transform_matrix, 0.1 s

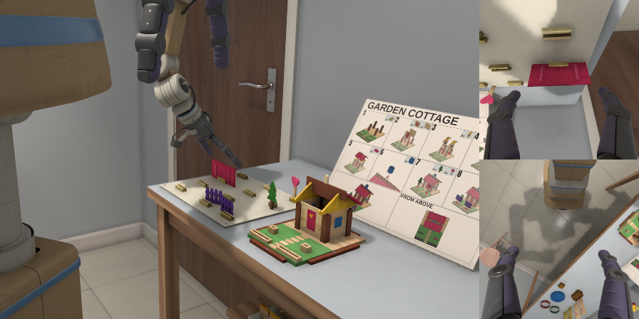R 346 -50 386, 0 0 -100, 0 100 0, 126, tips 0 -74 146, 0 74 147. L 79 694 73, 36 51 -79, -82 58 0, 126, tips 0 73 146, 0 -73 146. Base. Camera 536 -445 417, -32 91 -28, 94 34 3
right matrix: -1.000 0.000 -0.002 0.346 0.000 1.000 -0.003 -0.050 0.002 -0.003 -1.000 0.386; gripper: 0.126; thumb: 0.000 -0.074 0.146; index: 0.000 0.074 0.147
left matrix: -0.452 -0.817 0.357 0.079 -0.643 0.576 0.505 0.694 -0.619 -0.001 -0.786 0.073; gripper: 0.126; thumb: 0.000 0.073 0.146; index: 0.000 -0.073 0.146
base: 0.000 0.000 0.000

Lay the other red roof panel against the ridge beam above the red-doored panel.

left matrix: -0.452 -0.817 0.357 0.080 -0.643 0.576 0.505 0.695 -0.619 -0.001 -0.786 0.069
